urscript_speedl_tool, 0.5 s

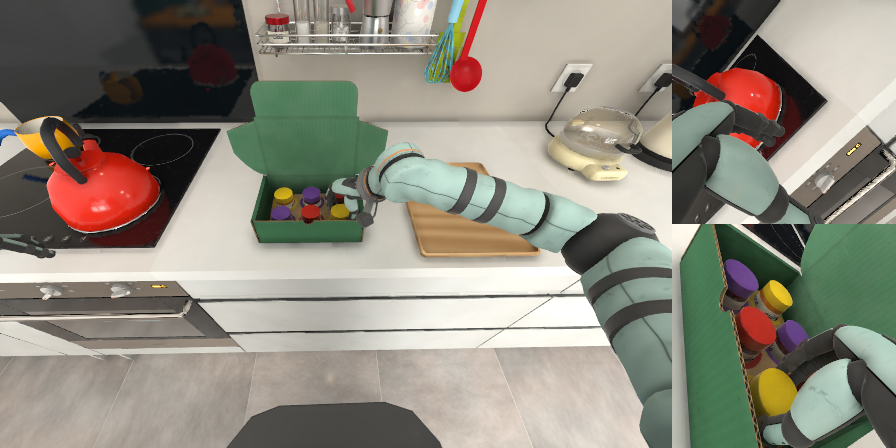R 12 402 385, -9 99 9, -71 -12 70, 36, tips 14 14 105, 18 63 106, 3 62 105. L -456 329 174, 0 100 0, 3 0 -100, 81, tips 13 10 103, 18 -89 104, 3 -89 105. Base. Head -2 42. Camera 1366, 0 75 66, 100 0 0

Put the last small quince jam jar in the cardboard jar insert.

speedl(in_tool([0.000, 0.000, 0.004, 0.00, 0.00, 0.00]), a=5) # right
rq_move(100) # right
set_thumb([0.000, -0.041, 0.004]) # right
set_index([0.001, 0.034, 0.004]) # right
set_middle([0.000, 0.024, 0.002]) # right
speedl(in_tool([0.000, 0.000, 0.000, 0.00, 0.00, 0.00]), a=5) # left
rq_move(0) # left
set_thumb([0.000, 0.000, 0.000]) # left
set_index([0.000, 0.000, 0.000]) # left
set_middle([0.000, 0.000, 0.000]) # left
set_base([0.000, 0.000, 0.000])
set_head([0.00, 0.00])
